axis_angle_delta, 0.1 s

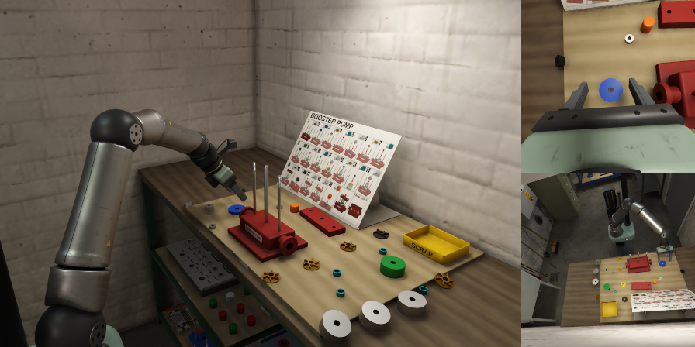R 585 388 77, 58 1 -81, 1 -100 -1, 76. Base. Camera 27 -688 597, 48 80 -35, 85 -52 -1

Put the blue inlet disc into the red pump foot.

position: -0.3 -0.3 0.1; rotation: -0.58 0.73 -0.35 0.3
base: 0.0 0.0 0.0
